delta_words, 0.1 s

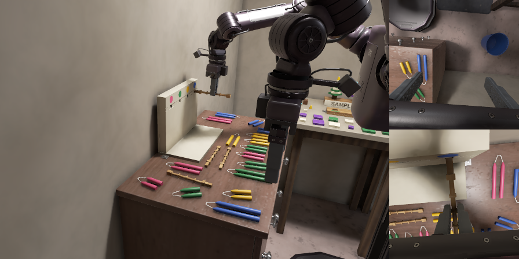R 88 313 1116, -4 100 2, 37 0 93, 11. L 155 243 439, 0 100 0, -37 0 -93, 110. Base. Camera 501, 1 40 92, 100 -3 0

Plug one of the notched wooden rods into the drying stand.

R left 11 down 1 away 4 tipaway 0 close 11 L right 0 tipaway 0 B500500500
